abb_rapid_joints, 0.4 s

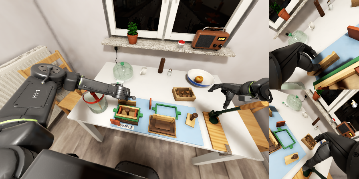R joints 112 80 -112 117 80 -52 21, 490 -312 314, 0 0 -100, 94 34 0, 81, tips 13 -11 103, 20 89 104, 5 90 105, -8 34 55, -18 33 50. L joints 85 40 -120 104 33 -55 97, 536 161 117, 0 0 -100, -100 -6 0, 24, tips 12 -21 105, 20 -58 106, 5 -58 106, -8 -34 56, -18 -33 50. Torso joints 774. Base. Camera 130 17 692, 65 15 -75, 22 -98 0
T_ROB_R: MoveAbsJ [111.5,79.8,-112.1,117.3,80.0,-52.3,21.2], vmax, fine, tool0;
T_ROB_R: g_MoveTo 80.6;
T_ROB_R: Set_thumb [12.7,-10.6,103.2];
T_ROB_R: Set_index [19.9,88.9,104.3];
T_ROB_R: Set_middle [5.3,89.6,105.3];
T_ROB_R: Set_ring [-8.2,33.7,55.4];
T_ROB_R: Set_little [-18.3,32.9,50.3];
T_ROB_L: MoveAbsJ [85.3,40.0,-119.9,104.1,32.6,-55.4,97.2], vmax, fine, tool0;
T_ROB_L: g_MoveTo 24.0;
T_ROB_L: Set_thumb [12.5,-21.1,104.8];
T_ROB_L: Set_index [20.1,-57.8,105.7];
T_ROB_L: Set_middle [5.0,-57.6,105.6];
T_ROB_L: Set_ring [-8.4,-33.5,55.9];
T_ROB_L: Set_little [-17.6,-32.5,49.8];
Set_torso [773.6];
Set_base [0.0,0.0,0.0];

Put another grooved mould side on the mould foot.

T_ROB_R: MoveAbsJ [111.6,79.8,-112.1,117.3,80.0,-52.4,21.3], vmax, fine, tool0;
T_ROB_R: Set_thumb [12.5,-10.3,103.3];
T_ROB_R: Set_ring [-8.0,33.6,56.0];
T_ROB_R: Set_little [-18.1,32.9,50.2];
T_ROB_L: MoveAbsJ [84.6,40.7,-120.0,103.0,32.0,-54.3,96.9], vmax, fine, tool0;
T_ROB_L: g_MoveTo 24.5;
T_ROB_L: Set_thumb [12.6,-21.0,104.8];
T_ROB_L: Set_middle [4.6,-57.3,105.4];
T_ROB_L: Set_ring [-8.5,-33.6,56.3];
T_ROB_L: Set_little [-18.0,-32.0,50.5];
Set_base [0.0,-0.2,0.0];
